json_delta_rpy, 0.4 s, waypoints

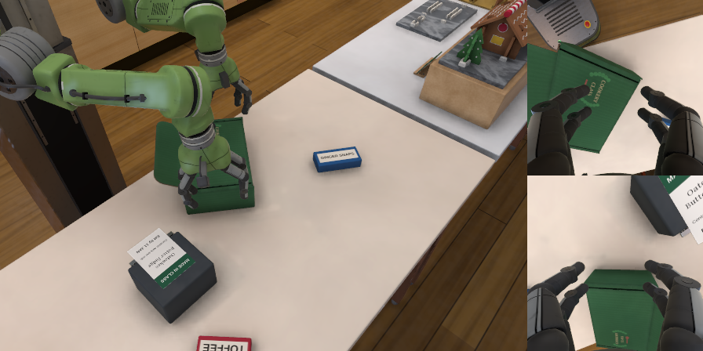R 562 -55 939, 10 9 -99, -78 -62 -13, 85, tips 19 -51 146, 18 50 147, -18 51 147, -18 -51 147. L 437 150 948, 6 6 -100, 46 88 8, 72, tips 19 44 146, 18 -44 146, -18 -44 147, -18 44 146. Base. Camera 920 -456 1570, -35 57 -74, 85 52 -1

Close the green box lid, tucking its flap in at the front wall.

{"right": {"position": {"x": 0.2, "y": -0.9, "z": -24.8}, "rotation": {"roll": 0.0, "pitch": -0.4, "yaw": 0.5}, "index": {"index_x": 0.0, "index_y": -0.4, "index_z": 0.0}, "middle": {"middle_x": 0.0, "middle_y": -0.1, "middle_z": -0.4}, "ring": {"ring_x": 0.0, "ring_y": -0.3, "ring_z": 0.0}}, "left": {"position": {"x": -73.7, "y": 41.1, "z": -14.3}, "rotation": {"roll": 3.2, "pitch": -0.6, "yaw": -21.1}, "thumb": {"thumb_x": 0.1, "thumb_y": -0.8, "thumb_z": -0.1}, "index": {"index_x": 0.0, "index_y": -0.5, "index_z": 0.2}, "middle": {"middle_x": 0.0, "middle_y": 0.4, "middle_z": 0.0}, "ring": {"ring_x": 0.0, "ring_y": 0.0, "ring_z": 0.1}}, "base": {"forward": -0.1, "left": -0.1, "turn_left": 0.0}}
